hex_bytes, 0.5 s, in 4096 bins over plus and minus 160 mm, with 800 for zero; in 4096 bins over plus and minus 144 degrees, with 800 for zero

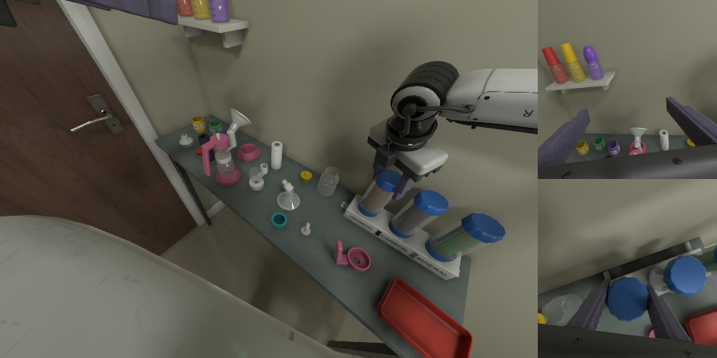R 304 353 292, 32 94 11, 34 0 -94, 58. L -191 24 343, 43 29 85, 88 6 -47, 128. Base. Camera 508, 0 75 66, 100 0 0

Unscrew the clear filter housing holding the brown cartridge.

7CC7AA7E49237FB4DCA03800800800800800800000800800800
